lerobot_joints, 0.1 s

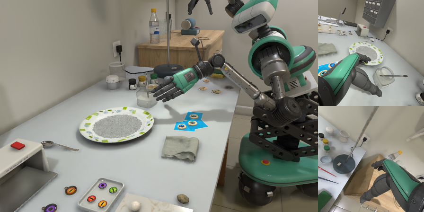R joints 158 11 -68 77 -93 112 -115, 521 28 323, 0 0 -100, 100 0 0, 96, tips 15 -12 123, 21 106 124, 4 106 125, -13 107 122, -28 104 102. L joints 1 53 63 119 45 -69 89, 529 599 89, 81 -14 -57, -18 -98 -1, 96, tips 15 11 123, 21 -104 125, 4 -104 125, -13 -105 122, -28 -103 103. Torso joints 17. Camera 210 1420 414, 35 -84 -42, -93 -37 -3
{"right_j1.pos": 158.3, "right_j2.pos": 11.3, "right_j3.pos": -68.1, "right_j4.pos": 76.7, "right_j5.pos": -93.3, "right_j6.pos": 112.1, "right_j7.pos": -114.8, "right_grip.pos": 100, "right_thumb_x.pos": 14.9, "right_thumb_y.pos": -12.0, "right_thumb_z.pos": 123.1, "right_index_x.pos": 21.1, "right_index_y.pos": 105.7, "right_index_z.pos": 124.2, "right_middle_x.pos": 3.9, "right_middle_y.pos": 106.3, "right_middle_z.pos": 125.3, "right_ring_x.pos": -12.6, "right_ring_y.pos": 106.7, "right_ring_z.pos": 121.6, "right_little_x.pos": -28.1, "right_little_y.pos": 104.4, "right_little_z.pos": 102.2, "left_j1.pos": 0.9, "left_j2.pos": 52.6, "left_j3.pos": 63.1, "left_j4.pos": 119.2, "left_j5.pos": 45.2, "left_j6.pos": -69.1, "left_j7.pos": 88.9, "left_grip.pos": 100, "left_thumb_x.pos": 14.7, "left_thumb_y.pos": 11.0, "left_thumb_z.pos": 123.4, "left_index_x.pos": 21.1, "left_index_y.pos": -103.6, "left_index_z.pos": 124.9, "left_middle_x.pos": 4.4, "left_middle_y.pos": -104.4, "left_middle_z.pos": 125.4, "left_ring_x.pos": -12.5, "left_ring_y.pos": -105.0, "left_ring_z.pos": 121.7, "left_little_x.pos": -28.4, "left_little_y.pos": -103.3, "left_little_z.pos": 102.9, "t1.pos": 16.8}

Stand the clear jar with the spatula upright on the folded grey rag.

{"right_j1.pos": 158.3, "right_j2.pos": 11.3, "right_j3.pos": -68.1, "right_j4.pos": 76.7, "right_j5.pos": -93.3, "right_j6.pos": 112.1, "right_j7.pos": -114.8, "right_grip.pos": 100, "right_thumb_x.pos": 14.9, "right_thumb_y.pos": -12.0, "right_thumb_z.pos": 123.1, "right_index_x.pos": 21.1, "right_index_y.pos": 105.6, "right_index_z.pos": 124.3, "right_middle_x.pos": 3.9, "right_middle_y.pos": 106.3, "right_middle_z.pos": 125.3, "right_ring_x.pos": -12.6, "right_ring_y.pos": 106.7, "right_ring_z.pos": 121.6, "right_little_x.pos": -28.1, "right_little_y.pos": 104.4, "right_little_z.pos": 102.2, "left_j1.pos": 1.4, "left_j2.pos": 53.6, "left_j3.pos": 59.1, "left_j4.pos": 118.2, "left_j5.pos": 42.8, "left_j6.pos": -66.9, "left_j7.pos": 91.4, "left_grip.pos": 98, "left_thumb_x.pos": 14.7, "left_thumb_y.pos": 7.6, "left_thumb_z.pos": 124.3, "left_index_x.pos": 20.6, "left_index_y.pos": -101.4, "left_index_z.pos": 125.2, "left_middle_x.pos": 4.4, "left_middle_y.pos": -101.7, "left_middle_z.pos": 125.4, "left_ring_x.pos": -12.5, "left_ring_y.pos": -101.1, "left_ring_z.pos": 121.6, "left_little_x.pos": -28.4, "left_little_y.pos": -101.6, "left_little_z.pos": 104.1, "t1.pos": 16.8}
